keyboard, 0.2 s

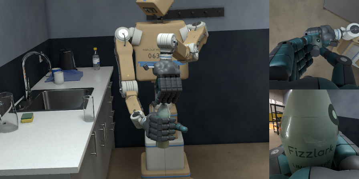R 140 650 1540, 56 -8 -82, -82 -14 -55, 11, tips 0 -65 179, 43 -28 143, 14 -28 143, -14 -28 143, -43 -28 143. L 115 515 1620, -8 98 -16, -44 11 89, 19, tips 0 29 179, 43 -15 184, 14 -15 184, -14 -15 184, -43 -15 184. Camera 772, -1 28 96, 100 5 0

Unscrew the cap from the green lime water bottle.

R> x11 L> d2 w2 i1 q23 j4 x15
